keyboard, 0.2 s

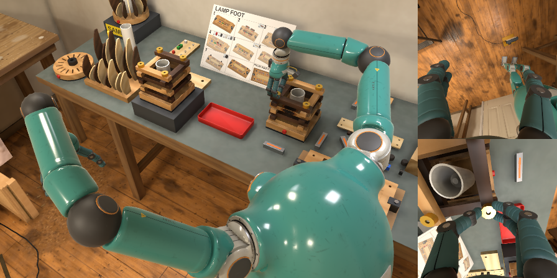R 214 928 1113, 1 100 -1, -65 0 -76, 16, tips 0 -17 145, 12 16 146, -12 17 146. L -391 754 601, 0 100 1, 84 -1 54, 126, tips 0 75 145, 12 -74 147, -12 -74 147. Base. Camera 1112, -4 73 69, 100 5 0

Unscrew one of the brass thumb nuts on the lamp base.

R> q25 x15
